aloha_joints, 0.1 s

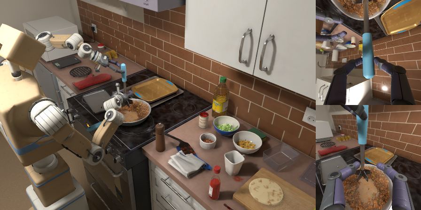R joints 21 -1 -10 109 -44 -45 120, 529 -38 1137, 75 61 -24, 63 -77 0, 40, tips 0 -28 146, 0 28 146. L joints 106 22 -91 93 -49 -18 33, 572 30 1239, 67 -48 -56, 58 81 0, 22, tips 0 20 145, 0 -19 146. Torso joints 610. Base. Camera -212 -1189 1946, 54 63 -56, 75 -66 -3
[1.854, 0.388, -1.591, 1.630, -0.848, -0.322, 0.582, 0.17, 0.000, 0.020, 0.145, 0.000, -0.019, 0.146, 0.370, -0.009, -0.173, 1.905, -0.774, -0.783, 2.089, 0.32, 0.000, -0.028, 0.146, 0.000, 0.028, 0.146, 0.610, 0.000, 0.000, 0.000]

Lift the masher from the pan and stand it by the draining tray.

[1.895, 0.475, -1.605, 1.749, -0.916, -0.377, 0.704, 0.06, 0.000, -0.010, 0.130, 0.000, 0.025, 0.117, 0.389, 0.043, -0.119, 2.039, -0.969, -0.822, 2.318, 0.32, 0.000, -0.029, 0.146, 0.000, 0.028, 0.146, 0.610, 0.000, 0.000, 0.000]
